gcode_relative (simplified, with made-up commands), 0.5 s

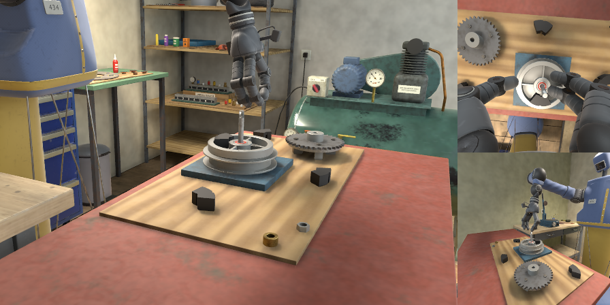R 832 -210 185, 26 0 -96, -13 -99 -4, 54, tips 0 -39 163, 15 38 165, -15 37 165. Camera 1044 -1259 374, -25 92 -29, 96 27 3

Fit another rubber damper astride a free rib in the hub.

G91 G1 X99.9 Y-26.2 Z-47.8 A-1.4 B4.5 C6.5 S54.7
